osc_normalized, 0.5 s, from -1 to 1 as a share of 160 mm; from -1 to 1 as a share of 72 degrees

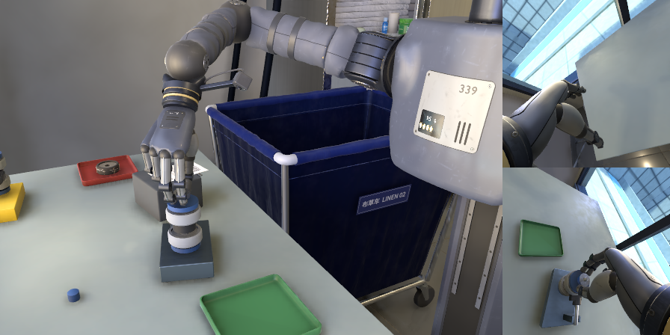R 525 -190 146, 0 0 -100, 68 73 0, 27, tips 15 26 125, 24 67 126, 6 68 125, -10 40 64, -22 41 57. L 466 363 229, 0 0 -100, -100 0 0, 96, tips 15 12 123, 21 -106 124, 4 -106 125, -13 -107 122, -28 -104 102. Base. Camera 764 430 465, -48 -79 -39, -85 52 -1

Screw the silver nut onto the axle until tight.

[-0.003, 0.000, 0.003, -0.003, 0.004, 0.698, 0.45, 0.000, 0.000, 0.000, 0.000, 0.000, 0.000, 0.000, 0.000, 0.000, 0.000, 0.000, 0.006, -0.002, -0.007, 0.004, 0.000, 0.000, 0.000, 0.000, 0.000, 0.000, -1.00, 0.000, 0.000, 0.000, 0.000, 0.000, 0.000, 0.000, 0.000, 0.000, 0.000, 0.000, 0.000, 0.000, 0.000, 0.000, 0.000, 0.000, 0.000]
